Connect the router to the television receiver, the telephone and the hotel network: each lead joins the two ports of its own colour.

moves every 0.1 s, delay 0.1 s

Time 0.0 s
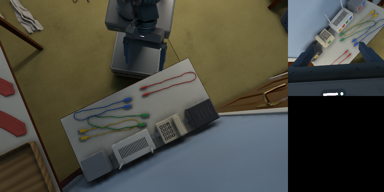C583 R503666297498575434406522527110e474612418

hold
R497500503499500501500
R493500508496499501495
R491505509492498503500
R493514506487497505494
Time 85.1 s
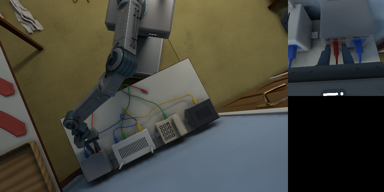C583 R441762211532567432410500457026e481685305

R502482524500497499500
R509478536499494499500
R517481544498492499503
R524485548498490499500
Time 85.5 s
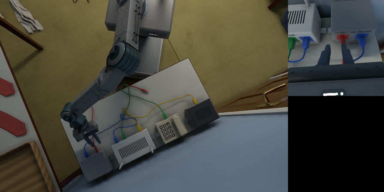C583 R443755223536566434412500453026e484676307

R530489548498490498500
R533493547498490498500e520477511
R535497546498490498500
R536499545498490498500
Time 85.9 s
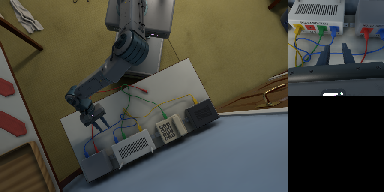C583 R456751242546562437419500441029e491664312

R536500545499490498504
R537502545499490498500
R538504544499490498500e517490509
R539505543499490499500e518493508
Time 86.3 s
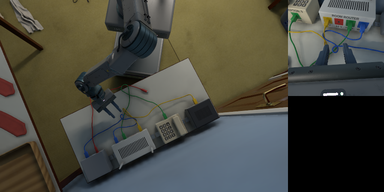C583 R471751260555560442428500431033e498657316

R540506542500489499500e519493508
R540507542501489500500
R539510541502490502500
R539511540503490504500
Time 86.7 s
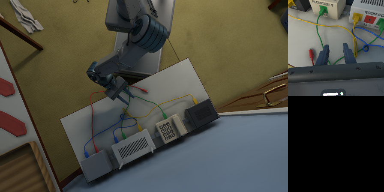C583 R487754278563559450438500421033e506653320

R537514537505491506500e530496514
R529515528505493506500e528500511
R519514518504495505500
R508508508
